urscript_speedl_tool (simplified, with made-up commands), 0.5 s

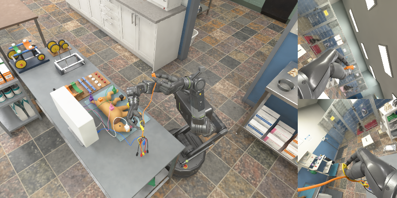R -2 966 615, 65 27 -71, -75 16 -64, 1, tips 13 35 124, 16 57 125, 7 45 63, -10 43 56, -22 41 51. L 60 630 664, -91 -30 27, 29 0 96, 0, tips 14 -38 124, 16 -60 126, 7 -45 63, -10 -43 56, -22 -42 51. Base. Camera 1446, 3 76 65, 100 -5 0

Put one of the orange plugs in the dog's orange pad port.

right: speedl(in_tool([0.007, -0.004, -0.003, 0.00, 0.00, 0.00]), a=5)
right: rq_move(255)
right: set_thumb([0.000, 0.000, 0.000])
right: set_index([0.000, 0.000, 0.000])
right: set_middle([0.000, 0.000, 0.000])
right: set_ring([0.000, 0.000, 0.000])
right: set_little([0.000, 0.000, 0.000])
left: speedl(in_tool([-0.001, -0.001, 0.001, 0.00, 0.00, 0.00]), a=5)
left: rq_move(255)
left: set_thumb([0.000, 0.000, 0.000])
left: set_index([0.000, 0.000, 0.000])
left: set_middle([0.000, 0.000, 0.000])
left: set_ring([0.000, 0.000, 0.000])
left: set_little([0.000, 0.000, 0.000])
set_base([0.000, 0.000, 0.000])
